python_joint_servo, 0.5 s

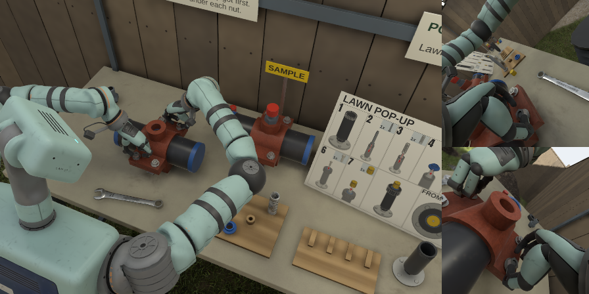R joints 92 43 -61 76 127 -79 -14, 592 -28 83, 0 0 -100, 8 100 -1, 13, tips 12 21 92, 15 56 92, 6 36 62. L joints 86 55 -59 117 112 -71 13, 444 20 83, 0 0 -100, -8 100 0, 15, tips 21 -18 92, 15 -55 92, 6 -37 62. Torso joints 150. Base. Camera -134 -499 1018, 58 26 -77, 40 -92 -1
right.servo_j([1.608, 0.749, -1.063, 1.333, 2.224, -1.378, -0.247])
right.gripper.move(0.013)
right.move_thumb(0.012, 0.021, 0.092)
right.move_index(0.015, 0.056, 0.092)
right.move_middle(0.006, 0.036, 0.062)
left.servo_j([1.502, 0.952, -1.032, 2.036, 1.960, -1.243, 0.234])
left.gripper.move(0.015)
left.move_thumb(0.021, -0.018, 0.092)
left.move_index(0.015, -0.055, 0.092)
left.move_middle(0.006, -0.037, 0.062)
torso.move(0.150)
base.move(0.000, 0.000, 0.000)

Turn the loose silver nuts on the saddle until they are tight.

right.servo_j([1.606, 0.728, -1.046, 1.246, 2.251, -1.414, -0.302])
right.gripper.move(0.010)
right.move_thumb(0.015, 0.024, 0.090)
right.move_index(0.015, 0.055, 0.091)
left.servo_j([1.488, 0.989, -1.028, 2.109, 1.940, -1.229, 0.269])
left.gripper.move(0.010)
left.move_thumb(0.014, -0.023, 0.090)
left.move_index(0.014, -0.056, 0.092)
base.move(0.000, 0.000, 0.001)
